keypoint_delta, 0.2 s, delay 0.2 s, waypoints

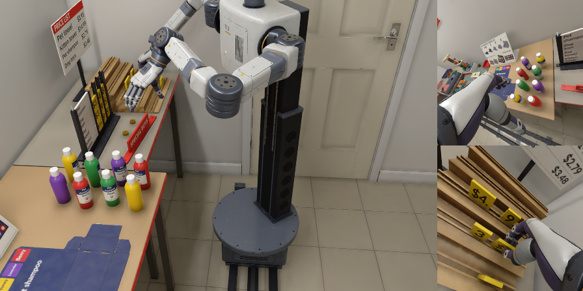R -402 989 1923, 0 100 0, -100 0 9, 9, tips 15 33 124, 24 58 125, 6 56 125, -10 40 66, -22 39 60. L -266 707 1180, 0 100 0, 86 0 52, 96, tips 15 12 123, 21 -106 124, 4 -106 125, -13 -107 122, -28 -104 102. Base. Camera 1855, -1 61 79, 100 2 0

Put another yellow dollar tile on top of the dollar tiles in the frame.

R500500500491501500509501499t500504500i500495500m500496500r500500500l501500499 L500500501 B500500500
